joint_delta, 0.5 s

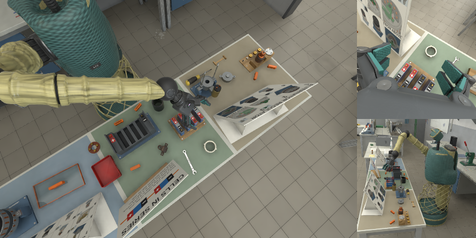R joints 129 3 59 95 95 35 75, 769 289 224, 50 41 -76, 41 -89 -21, 112. Torso joints 495. Base. Camera 920 67 960, -25 17 -95, 55 83 1

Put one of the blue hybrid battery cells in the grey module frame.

R474440532436592700543501 T499
